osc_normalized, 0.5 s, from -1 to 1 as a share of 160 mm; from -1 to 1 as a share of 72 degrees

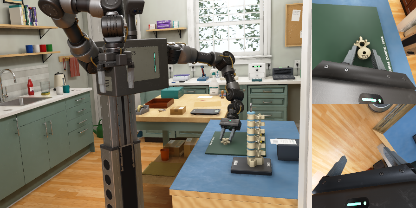R 481 -412 430, 0 0 -100, 0 100 0, 110. L 345 389 29, 16 -69 -70, -97 -22 0, 44. Base. Camera 1450 -1097 577, -74 65 -18, 67 74 -5

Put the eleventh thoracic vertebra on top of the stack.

[0.000, 0.000, 0.000, 0.000, 0.000, 0.000, -1.00, 0.006, -0.007, 0.103, 0.000, 0.000, 0.000, 0.53, 0.000, 0.000, 0.000]
